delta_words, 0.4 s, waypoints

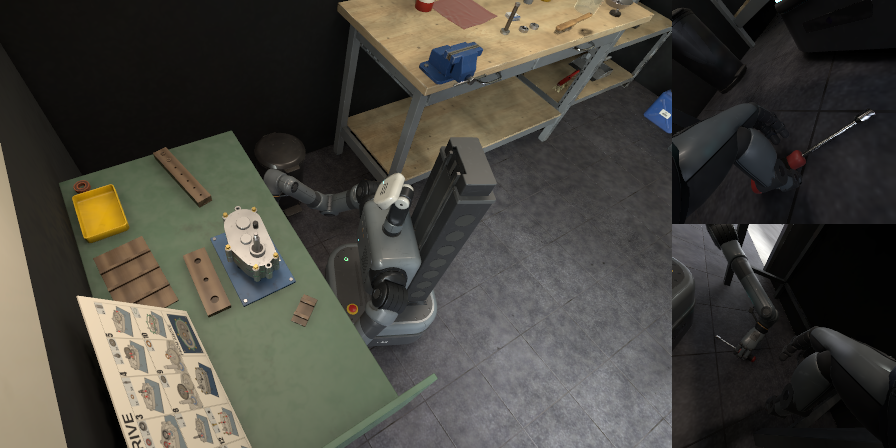R -123 1393 921, 0 100 0, -25 0 -97, 39, tips 17 9 124, 27 84 125, 6 43 75, -13 40 67. L -90 1759 677, 0 100 0, -22 0 -98, 54, tips 17 -11 124, 27 -82 125, 6 -82 125, -16 -82 121. Base. Camera 1807, 8 82 57, 99 -10 0

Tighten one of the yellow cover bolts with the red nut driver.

R right 0 close 1t500500500i500499500m500500500r500500501 L left 1 down 31 tipaway 0 close 1t500500500i500500500m500500500r500500500 B500500500
